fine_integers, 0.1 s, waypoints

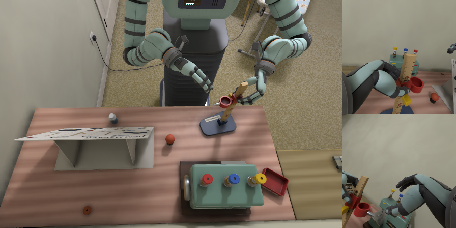R 488 -20 293, 39 66 -65, 72 22 66, 51, tips 13 7 105, 20 71 106, 5 71 106. L 484 113 222, 26 -78 -57, -96 -28 -5, 18, tips 14 -21 105, 20 -52 105, 5 -51 106. Base. Camera 829 -129 757, -46 1 -89, 0 100 1
48811,-1987,29269,14533,24526,13192,5124,1269,744,10454,2034,7116,10572,537,7138,10571,48398,11334,22210,19012,-14727,10360,1841,1364,-2060,10489,2021,-5212,10518,541,-5111,10557,0,0,0

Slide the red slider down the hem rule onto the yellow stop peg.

49406,-8631,25233,17208,23264,13725,5497,1276,546,10444,2030,7235,10564,532,7265,10566,48390,11743,22234,19030,-14734,10349,2605,1260,-1529,10488,1991,-5865,10526,456,-5872,10557,-85,51,9
